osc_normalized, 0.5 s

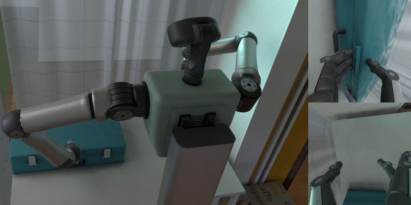R 565 -258 280, 8 -18 -98, -100 -1 -8, 89, tips 0 -54 145, 23 100 131, 0 53 147, -23 101 130. L 374 394 131, 73 0 -69, 69 0 73, 30, tips 0 25 145, 23 -23 146, 0 -23 146, -23 -22 147. Base. Camera -788 444 1320, 75 -29 -59, -26 -96 13

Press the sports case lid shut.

[0.000, 0.000, 0.000, 0.000, 0.000, 0.000, -1.00, 0.000, -0.087, 0.002, 0.000, 0.000, 0.000, 0.000, 0.100, -0.005, 0.000, 0.000, 0.000, -0.089, 0.004, 0.002, 0.000, 0.000, 0.000, 0.44, 0.000, 0.029, 0.001, 0.000, -0.029, -0.002, 0.000, -0.017, 0.000, 0.000, -0.028, -0.005, 0.000, 0.000, 0.000]
